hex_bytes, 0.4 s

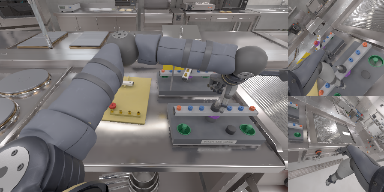R 516 150 3, 0 100 0, 66 0 75, 96, tips 15 -12 123, 21 106 124, 4 106 125, -13 107 122, -28 104 102. L 284 343 399, 0 100 0, -28 0 -96, 72, tips 15 12 123, 15 -106 123, 6 -44 75, -10 -41 66, -21 -39 60. Base. Head 41 39. Camera 500, 0 64 77, 100 0 0

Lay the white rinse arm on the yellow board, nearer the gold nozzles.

8008008008008008000008008008008008008008008008008008008008008008005EF7587018008007E38678007238148098EF813800800800800800800800800800800800800800800
